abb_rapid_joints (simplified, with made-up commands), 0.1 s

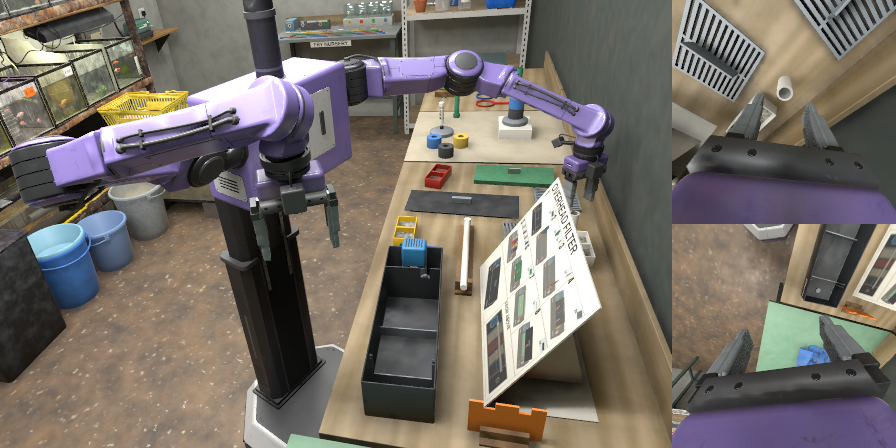R joints 155 70 46 119 74 121 -139, 400 -310 378, 0 0 -100, 64 76 0, 94. L joints 92 46 55 44 -40 -81 -18, 598 509 104, 0 0 -100, 54 84 0, 55. Torso joints 835. Base. Camera 861 -724 791, -57 62 -53, 77 63 -10
T_ROB_R: MoveAbsJ [154.9,70.4,46.4,118.8,73.7,121.1,-139.1], v10, fine, tool0;
T_ROB_R: g_MoveTo 94.0;
T_ROB_L: MoveAbsJ [92.2,46.2,54.8,43.6,-39.7,-81.4,-17.7], v10, fine, tool0;
T_ROB_L: g_MoveTo 55.4;
Set_torso [834.6];
Set_base [0.0,0.0,0.0];

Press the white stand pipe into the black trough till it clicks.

T_ROB_L: MoveAbsJ [92.3,46.3,54.7,43.9,-40.0,-81.1,-17.5], v20, fine, tool0;
